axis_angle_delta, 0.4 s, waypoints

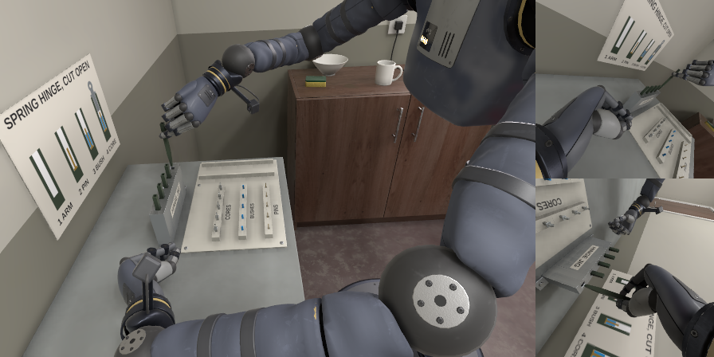R 620 -107 176, 87 -3 -50, 3 100 0, 0, tips 15 36 125, 16 57 126, 7 44 68, -10 41 61, -21 40 55. L 592 139 67, -37 -86 -34, -92 40 0, 0, tips 14 -39 123, 21 -49 125, 4 -49 125, -12 -51 122, -28 -53 110. Base. Camera 436 547 499, -4 -81 -58, -100 7 -3

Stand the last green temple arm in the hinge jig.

right position: 0.0 0.0 -4.3; rotation: -0.99 0.12 0.10 0.1; thumb: 0.0 0.7 -0.2; index: 0.1 -0.6 -0.2; middle: 0.0 0.0 0.1; ring: 0.0 0.0 0.0; little: 0.0 0.0 0.0
left position: 0.0 0.0 0.0; thumb: 0.1 -0.3 -0.1; index: 0.1 -0.2 0.0; middle: 0.0 0.0 -0.1; ring: 0.0 0.0 0.0; little: 0.0 0.0 0.0
base: 0.0 0.0 0.0
